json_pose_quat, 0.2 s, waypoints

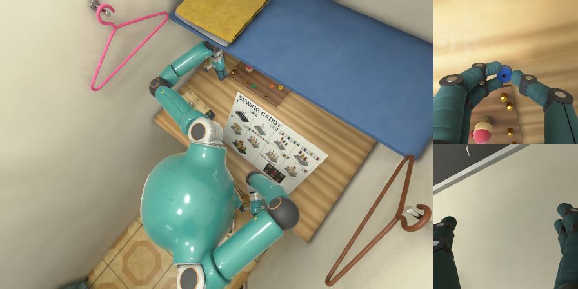R 267 -113 109, 17 -99 -1, 35 7 -93, 126, tips 0 -75 146, 12 74 147, -12 74 147. L 19 656 70, 1 1 -100, -65 76 0, 9, tips 0 14 145, 12 -13 146, -12 -11 146. Base. Camera 203 -22 1073, -15 28 -95, 99 10 -13
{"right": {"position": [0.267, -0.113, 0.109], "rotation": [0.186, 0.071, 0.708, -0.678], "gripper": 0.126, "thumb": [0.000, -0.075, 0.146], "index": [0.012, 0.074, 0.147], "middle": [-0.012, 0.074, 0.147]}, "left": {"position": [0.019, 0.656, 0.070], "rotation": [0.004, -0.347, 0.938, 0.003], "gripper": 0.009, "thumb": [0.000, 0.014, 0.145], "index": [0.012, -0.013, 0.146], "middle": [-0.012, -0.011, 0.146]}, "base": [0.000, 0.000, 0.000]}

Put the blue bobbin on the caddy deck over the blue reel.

{"right": {"rotation": [0.188, 0.071, 0.709, -0.676]}, "left": {"position": [-0.009, 0.614, 0.083], "rotation": [0.004, -0.344, 0.939, 0.002], "gripper": 0.000, "thumb": [0.000, 0.006, 0.141], "index": [0.012, -0.006, 0.143], "middle": [-0.012, -0.004, 0.143]}}
